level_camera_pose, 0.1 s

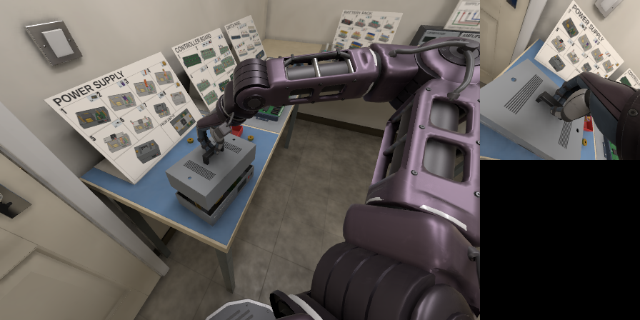R -68 307 338, 0 100 -1, -83 0 55, 9, tips 13 28 104, 20 50 105, 5 50 105, -9 35 47, -18 35 43. Base. Head -31 46. Camera 482, 0 72 70, 100 0 0
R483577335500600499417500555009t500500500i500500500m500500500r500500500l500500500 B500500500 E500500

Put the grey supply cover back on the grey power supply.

R483581335499600499417500555000t502516494i499492497m500492497
